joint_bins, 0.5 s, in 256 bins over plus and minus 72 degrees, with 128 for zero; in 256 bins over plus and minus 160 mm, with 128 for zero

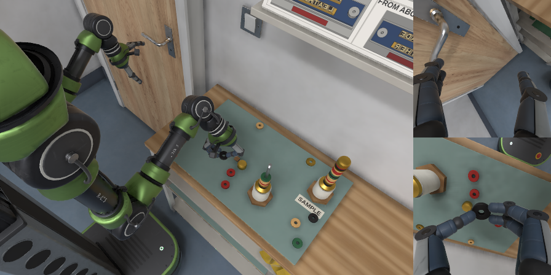R joints -8 -3 113 -41 -94 -116, 465 -247 932, 2 -5 -100, -41 91 -5, 19, tips 0 -19 129, 12 18 131, -12 18 131. L joints 9 0 121 18 -116 28, 530 258 997, 64 10 -76, -61 -53 -59, 126, tips 0 75 145, 12 -74 147, -12 -74 147. Torso joints 702. Base. Camera 80 -552 1775, 39 39 -83, 68 -73 -2

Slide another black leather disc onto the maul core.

150 142 140 134 121 96 9 128 128 128 128 128 128 128 128 128 128 128 128 128 128 128 255 128 128 128 128 128 128 128 128 128 128 128 128 128
